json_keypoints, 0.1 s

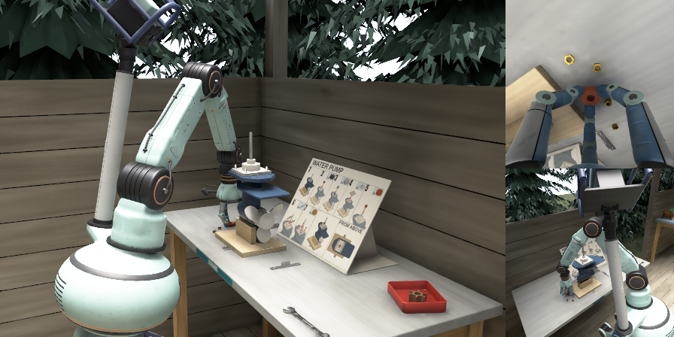R 346 268 751, 0 0 -100, 89 46 0, 24, tips 0 -18 146, 17 10 146, -18 10 146. Base. Camera -430 -1376 1313, 46 87 -20, 88 -47 0
{"arm": {"points": [345.5, 267.9, 870.6, 326.4, 257.9, 750.5, 365.1, 278.0, 750.6], "thumb": [0.0, -18.2, 146.4], "index": [17.4, 10.2, 146.2], "middle": [-18.2, 10.3, 145.9]}, "base": [0.0, 0.0, 0.000]}

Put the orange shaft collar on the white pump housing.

{"arm": {"points": [345.8, 267.3, 898.3, 333.2, 260.6, 778.3, 358.8, 274.0, 778.3], "thumb": [0.0, -10.4, 143.3], "index": [7.1, 4.3, 141.2], "middle": [-8.6, 5.2, 141.7]}, "base": [0.1, 0.0, 0.000]}
